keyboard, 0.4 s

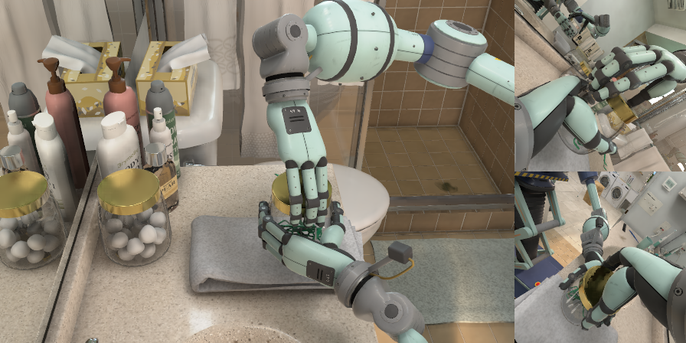R 69 510 628, -1 100 1, 23 2 -97, 92, tips 16 -7 125, 23 102 125, 6 100 126, -12 97 122. L 72 552 643, -2 -1 100, 100 0 2, 89, tips 15 2 124, 21 -106 120, 4 -99 126, -13 -105 121. Camera 688, 0 60 80, 100 -1 0

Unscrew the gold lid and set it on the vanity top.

R> x5 thumb 1 0 0 index -1 -8 1 L> x15
